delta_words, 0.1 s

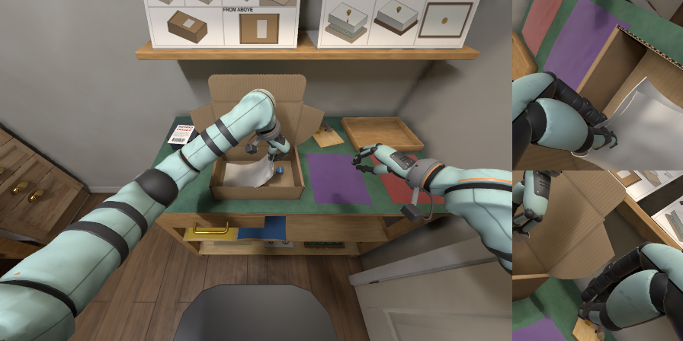R 264 337 283, -22 86 45, -37 -50 78, 1, tips 12 33 104, 18 46 105, 3 47 105. L 53 412 374, -25 95 21, -97 -25 -1, 0, tips 12 -34 106, 17 -44 106, 5 -43 107. Base. Head 0 43. Camera 537, 0 79 62, 100 0 0

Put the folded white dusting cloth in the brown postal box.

R right 0 close 1t500501500i500499500m500500500 L left 4 down 4 away 1 tipright 2 open 1t503474488i499518492m500510495 B500500500 E499500
